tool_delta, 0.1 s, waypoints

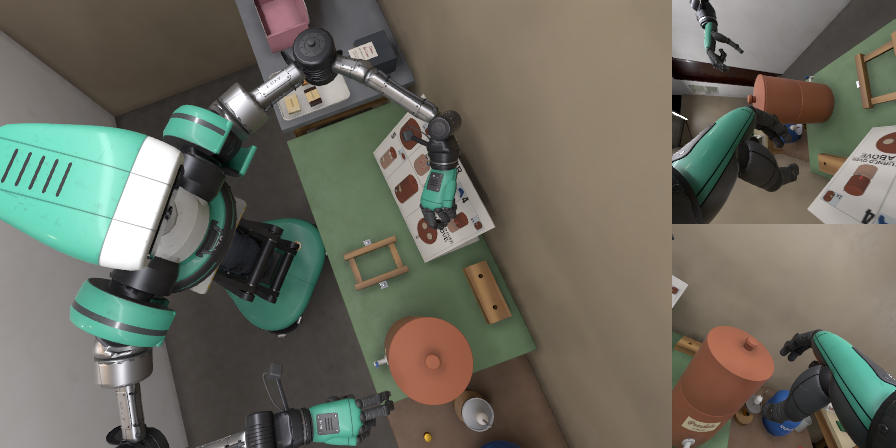R -5 804 -176, 51 86 5, 85 -51 11, 73, tips 15 3 125, 24 91 125, 7 90 126, -10 40 66, -21 39 60. L 189 857 225, 48 81 -33, 56 0 83, 31, tips 15 -24 124, 24 -70 125, 7 -69 125, -10 -40 66, -22 -39 59. Base. Camera 1191, -8 97 23, 100 9 0

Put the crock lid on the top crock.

R495485487502501500499t500501500i500499500m500500500r500500500l500500500 L499500500500500500501t499500500i500499500m499499500r500500500l500500500 B500500500
